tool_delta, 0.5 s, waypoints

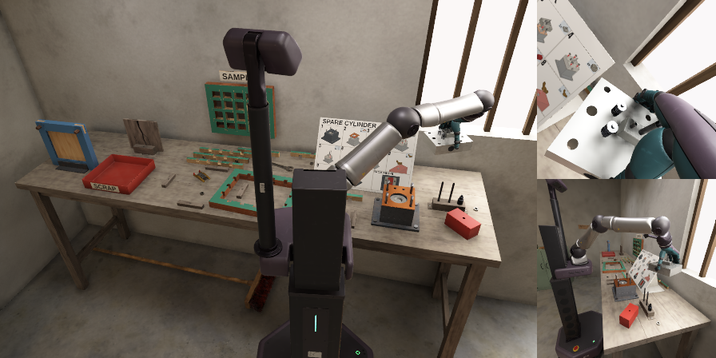R 675 795 1378, 0 100 0, -9 0 100, 96, tips 16 -12 122, 21 118 116, 4 117 119, -12 117 116, -28 108 100. Base. Camera 1055, -3 57 82, 100 5 0

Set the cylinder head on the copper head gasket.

R579458499500501452500t498560495i499467507m501478503r501489504l500501499 B500500500
